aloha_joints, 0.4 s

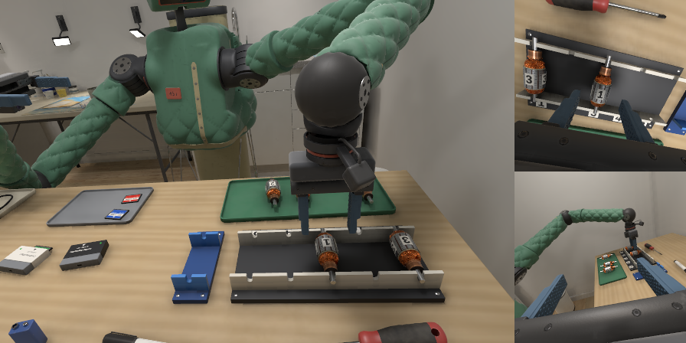R joints 46 31 -18 119 -66 67 -23, 651 -76 1094, -8 99 -7, 99 7 -7, 110. L joints -51 125 43 93 110 -76 32, 804 489 888, 0 0 -100, 10 -100 0, 61. Torso joints 478. Camera 1172 466 1184, -86 -19 -47, -16 98 -10
[-0.895, 2.174, 0.750, 1.628, 1.924, -1.326, 0.562, 0.55, 0.809, 0.547, -0.318, 2.074, -1.147, 1.162, -0.406, 1.00, 0.478]

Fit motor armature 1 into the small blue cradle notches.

[-0.890, 2.189, 0.715, 1.627, 1.937, -1.291, 0.556, 0.53, 0.807, 0.547, -0.317, 2.074, -1.146, 1.163, -0.408, 1.00, 0.479]
